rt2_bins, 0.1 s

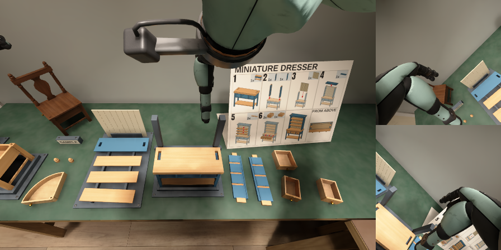R 407 -23 346, -1 -1 -100, 100 0 -1, 61, tips 13 -11 103, 13 89 104, 5 37 63. L 422 320 407, 0 -1 -100, -100 0 0, 81, tips 13 10 103, 18 -89 104, 3 -90 105. Base. Camera 188 7 522, 66 -1 -76, -1 -100 1

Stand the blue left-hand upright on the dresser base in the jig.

0 127 127 128 128 128 128 63 128 128 128 128 128 128 128 128 128 127 127 129 128 128 128 0 128 128 128 128 128 128 128 128 128 128 128 128
